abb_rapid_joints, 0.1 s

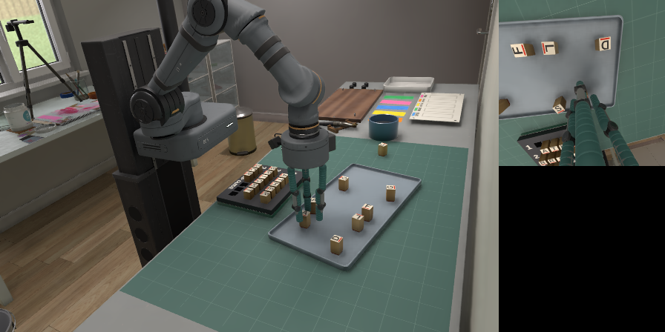R joints 66 -69 38 103 -12 45 -34, 504 -122 46, 0 0 -100, 44 -90 0, 37. Torso joints 738. Base. Camera 791 -808 546, -48 76 -44, 87 48 -11
MoveAbsJ [66.0,-69.3,38.0,102.9,-11.8,45.1,-34.5], vmax, fine, tool0;
g_MoveTo 36.7;
Set_torso [738.1];
Set_base [0.0,0.0,0.0];

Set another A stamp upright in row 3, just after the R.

MoveAbsJ [66.2,-69.5,39.3,103.1,-11.2,43.2,-34.0], vmax, fine, tool0;
